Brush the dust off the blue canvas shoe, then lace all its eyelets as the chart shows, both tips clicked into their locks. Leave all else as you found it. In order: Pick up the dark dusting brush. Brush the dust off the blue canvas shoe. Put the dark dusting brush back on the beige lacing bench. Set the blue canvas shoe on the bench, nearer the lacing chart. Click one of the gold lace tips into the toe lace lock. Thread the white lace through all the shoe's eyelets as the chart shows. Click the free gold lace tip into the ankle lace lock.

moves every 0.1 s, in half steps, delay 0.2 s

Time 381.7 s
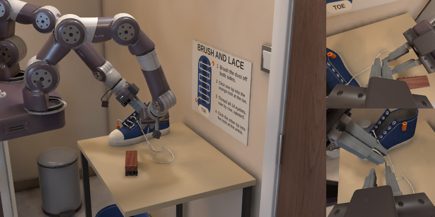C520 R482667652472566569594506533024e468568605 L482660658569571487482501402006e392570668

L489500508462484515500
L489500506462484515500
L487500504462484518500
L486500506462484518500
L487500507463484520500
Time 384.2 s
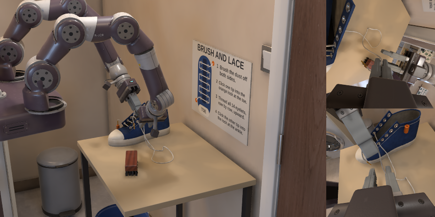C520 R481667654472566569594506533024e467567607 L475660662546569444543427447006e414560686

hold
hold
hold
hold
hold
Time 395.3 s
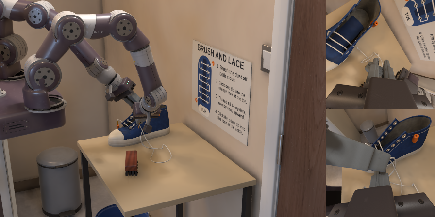C520 R474667664470566569594508532002e464566613 L475654667566574514570446454013e387565666

R520474466477500486500 L470484532501540527500
R526464452469502483500 L471492545498556533500
R529460446466504483500 L470494546496562532500
R530446431468512487500 L469494548493564527500e545462560
R533430414469524491500e475456480 L467496546489564523500e524500561
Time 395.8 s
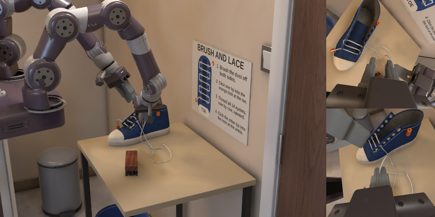C520 R479661656479579558595504530002e460557611 L467649673553584494561457434026e390549672

R532420401472532491500e448422456 L469498545490564518500e512508535
R532418398473536490500 L480502539490564510500
R532420398475536491500 L493510532500562497500
R536422400475536491500 L501512524514560483500
R536422400477538489500 L507512516524558473500
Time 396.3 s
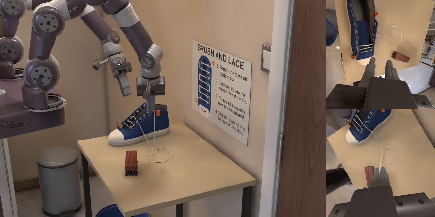C520 R488642632499592539600499504002e447537601 L461649684527589463520457412026e398548687

R533420397479538487500 L508512511527556471500
R533418397480538486500 L510514510528556472500
R535420398482540484500 L514518511528556475500
R536420400483540480500 L517520511528556475500
R538420398485538479500e472490494 L515518510528558475500e511512500
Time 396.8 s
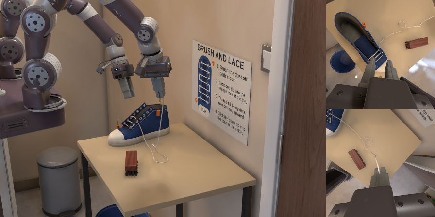C520 R498621605520596519594486470002e431525593 L464653688529590468461480410026e400553689

R536418397487538479500e463492491 L511518509527556476500
R533418397489538477500e468494493 L511520506527552479500
R533418397489538474500e475494494 L508524503520536486500
R535418398490538473500e484494493 L507526501509516494500
R536418400495536472500e492496491 L503530497
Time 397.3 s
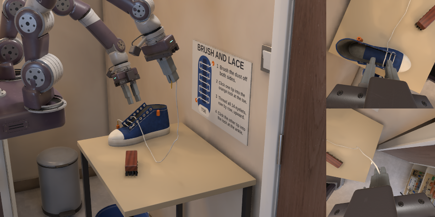C520 R508599577542591498574465443002e420522589 L468659690532591475421512440026e402558688

R536418400496536470500e496496490 L503530494
R523442427496526479500 L501522496
R507472468
hold
hold
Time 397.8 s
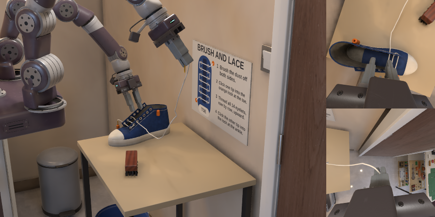C520 R516582555557580481547450427002e419521587 L470666689532591475419513444026e405563688

hold
hold
hold
R496498499
hold
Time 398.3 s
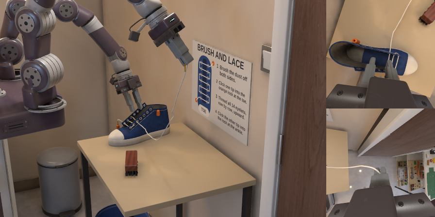C520 R516581555557580481546449428002e418521587 L470666689532591475419513443026e405563688

hold
hold
R513466459502514484500 L500512497
R523442429503526475500 L501524496501500499500
R507484482516528487500 L500518494
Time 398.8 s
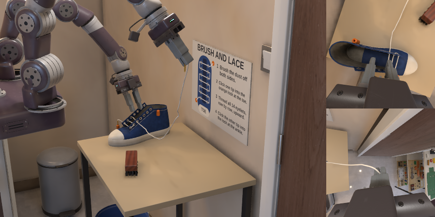C520 R516581554558579480545449427002e418521587 L470666689532591475419513443026e405563688

R483542556531526503500
R468568596538524513500 L497498503
R465572604541524516500
R468574604541524519500
R468576602539524520500
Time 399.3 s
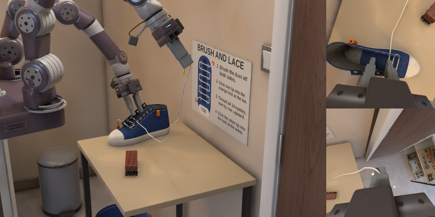C520 R515586560555582483522466409002e419521588 L470670689533591476419514443026e407566688

R468576602539526520500
R468574602538528521500
R468574602537528523500
R467574603535528524500
R467574603534528526500
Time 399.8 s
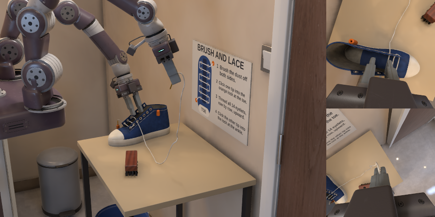C520 R508606587537593502500502400002e423522590 L470670689533591476419514444026e406566688

R468574602534528529500
R471574602532528527500
R470574603531530529500
R468574602528530531500
R468574602528528531500
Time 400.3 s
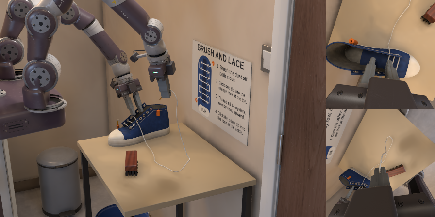C520 R501627615517596522470526408002e435527595 L470670689533591476419514443026e406566688

R470572600525528531500
R470572600524530533500
R471572602524530536500
R471572602522528537500
R470572600520528537500
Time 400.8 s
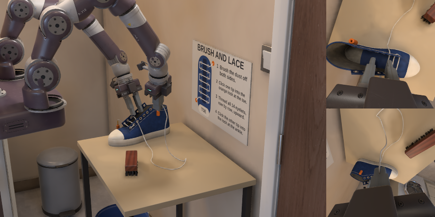C520 R493648642496591541438529427002e451540605 L470670689533591476419514443026e406566688

R468570596521526536500
R470558580525516531500
R471544562530508524500
R473534552532504519500
R474528545532502516500
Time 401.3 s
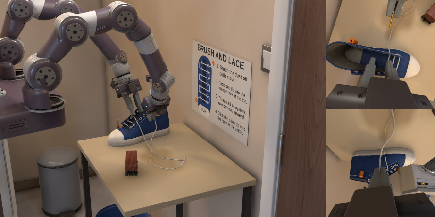C520 R485666667477577559418517446002e464560617 L470670689533591476419514443026e406566688

R484518527521500510500
R494506508
hold
hold
hold
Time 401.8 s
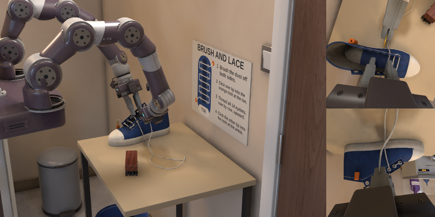C520 R481671674470563572416518449002e469573620 L470670689533591476419514443026e406566688

hold
hold
R497498500
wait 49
R494508503
R491518506501500501500
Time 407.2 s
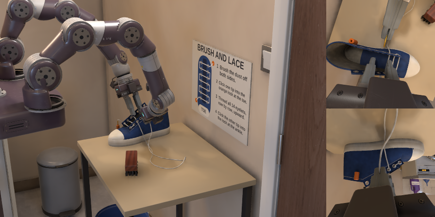C520 R481671674471563572416518449002e469573620 L470670689533591476419514444026e406566688

R491518508
R494510508
R491504508
R491500508
R491498508
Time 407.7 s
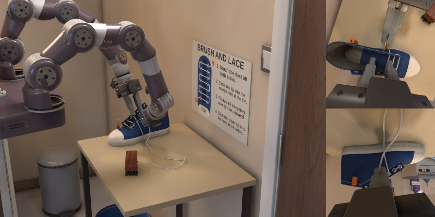C520 R480675676470563572415517449002e469577621 L470670689533591476419514443026e406566688

R491496511
R490496513
R490498513
R491498508 L497500500499500499500
hold
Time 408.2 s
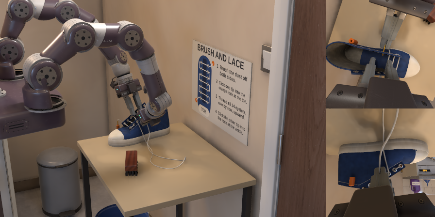C520 R478675679470563572415518450002e468576623 L470670689533591476419514444026e406566688

hold
hold
hold
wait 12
L499498499500500500484
hold
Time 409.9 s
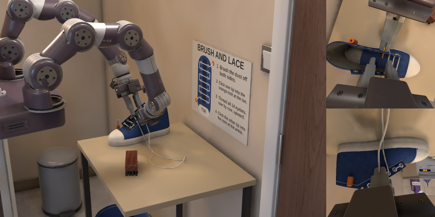C520 R477675680470563572415518450002e467576624 L470670689533591475419514443026e406566688

hold
hold
L500502497500504500500
L503512492499510499500
L506518489497512497500
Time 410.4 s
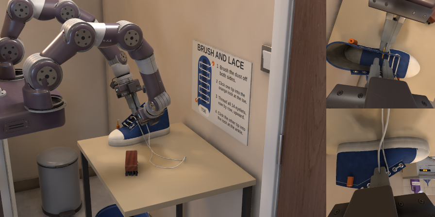C520 R477675680470563572415518450002e467576624 L470670689533591475419514444010e406566688

L504518490497508497500
L501512493500504497500
L499506496
hold
hold
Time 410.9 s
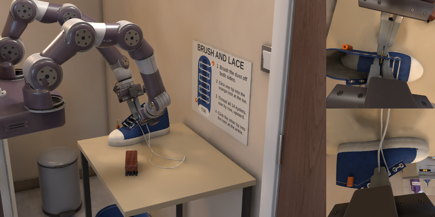C520 R477675680470563572415518450002e467576624 L472674686532590472415515450010e408571688

L499498501500500500490
hold
hold
hold
hold
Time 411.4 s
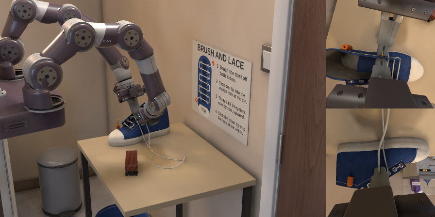C520 R477675680470563572415518450002e467576624 L472674687532590472415515450002e408571688

hold
hold
hold
R499498499500500500510
hold
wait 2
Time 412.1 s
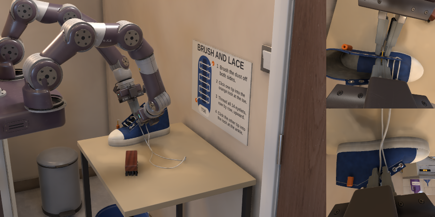C520 R477675680470563572415518450012e467576624 L472674687532590472415515450002e408571688

R499494499 L496496501506500503500
R501488493 L491494506517500511500
R503480492497500500500 L490492510528500517500
R501476496491500503500 L490490510532498519500
R499474499487500507500 L491490508531498517500
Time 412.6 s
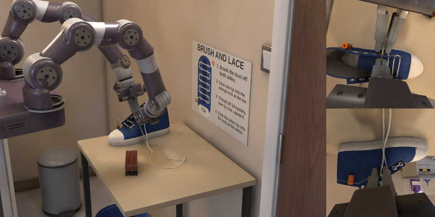C520 R478673679470563572415517450012e467575623 L471674688528594479414514451002e409569687

R497474500484502507500 L494490508527500516500
R497474500484502507500 L494490506524500516500
R494474500484500507500 L494490506523500514500
R496476501487500507500 L494488506518500510500
R496482504 L496486504510500504500
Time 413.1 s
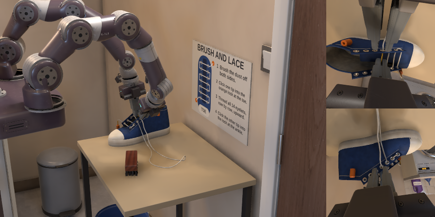C520 R478667679467569564414506449012e465568624 L469671690513599503412513454002e414564681

R494488506 L497486503
R493490507 L496486501
R493492507490498496500 L496486501493500496500
R491496506473498487500 L496490499476500487500
R491496506462498481500 L496494499466500480500
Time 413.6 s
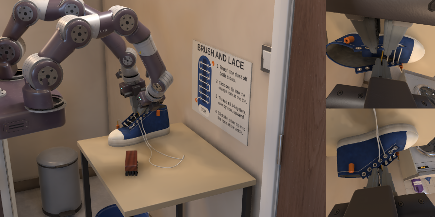C520 R477663680465572560414501449012e463564625 L469668691510599509412513455002e414562678

R491496508459500478500 L499492501462500476500
R494496508456500478500 L500492503459500476500
R494498508455498477500 L500492500459500476500
R496498507465498481500 L503494500468500479500
R499498504482500490500
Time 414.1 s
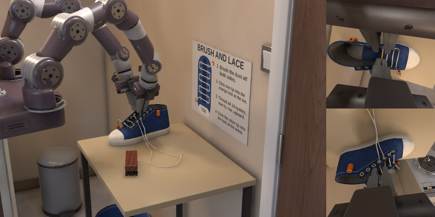C520 R475663682479593530414497448012e454556634 L469667691528594478415514450002e409561687

R499498499 L500496497496500496500
hold
hold
hold
hold
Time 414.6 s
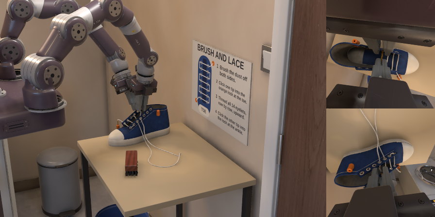C520 R475663683485597518414497448012e450555639 L469666690535588469416515448002e405564691

hold
hold
R497506500
R496512501499498499500
R496510501
hold
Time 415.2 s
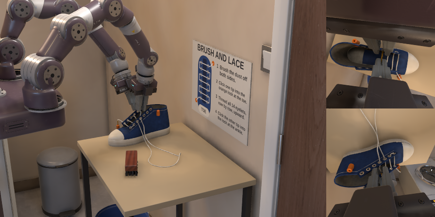C520 R475663683485597518414497448012e450556639 L469666691535588469416515448002e405564691

hold
R499498499501500499488
hold
R497498500500500500500
hold
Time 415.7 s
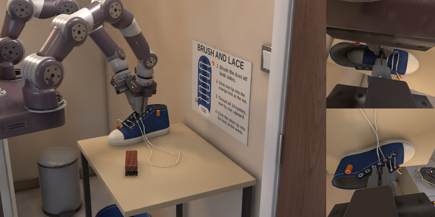C520 R475665683486597518415497448007e450557640 L469666691535588469416515448002e405564691

R499498499
R499498499
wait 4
R499498499
hold
hold
L497498500500500500510
L497498500500500500508
hold
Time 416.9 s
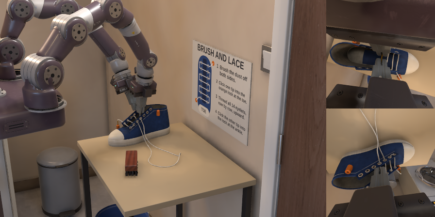C520 R474665683486597518415497448002e450557640 L469666691535588469416515448002e405564691

hold
L496494504
L490486513
R497500500497500497500 L483488525490500499516
R496502504490500493500 L476500535473498496500
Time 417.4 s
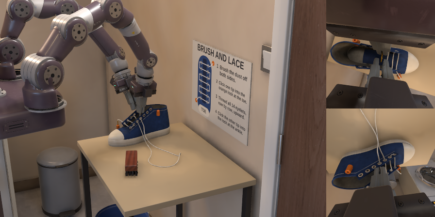C520 R475665683486597518415497448002e450557640 L468665692535588469416515448010e405563692

R494504508485500490500 L473510538468496493500
R493506510482502490500 L477518531470496493500
R491506508483502489500 L484524518482498496500
R493506507483500489500 L493530507
R496502504489500491500 L497524500
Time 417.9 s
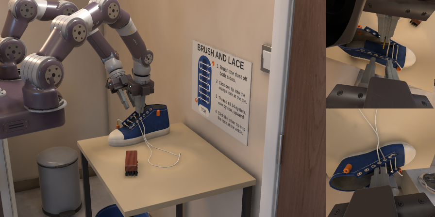C520 R473666685492600506414497449002e448558644 L463667700540578451418507444026e402569702

R497500500493500496500 L500510497500500500500
R499498499499500499500
hold
hold
hold
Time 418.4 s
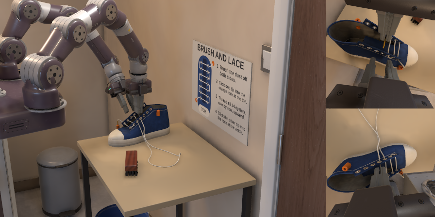C520 R473667686498600499414497449002e445560647 L463672700540577450417506444026e403574705

hold
L499498496
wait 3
R499506499
R497516500497500500500
R497518500
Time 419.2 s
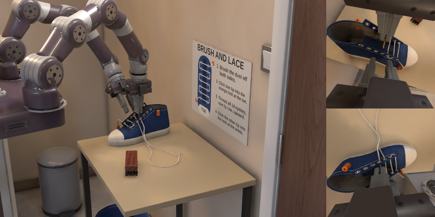C520 R473667686497600499414497449002e445560647 L463672700540577450417506444026e403574704

R497514500
R499508499
R497504497503500500500
R497502500506500503500
R497502503507500504500
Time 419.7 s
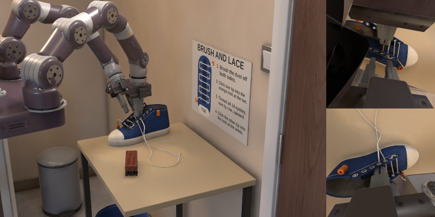C520 R472671687497600497414496449002e445563649 L463672700540577450417506444026e403574704

R496502504508500506500
R494502503510500504500
R494502506510500504500
R493502507508500506500
R491502511508500506500
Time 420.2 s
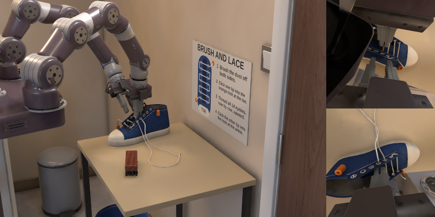C520 R472672688494600504414497449002e447563648 L463672700540577450417506444026e403574704

R491502511507500504500
R494500506
R497498500503500500500
hold
hold
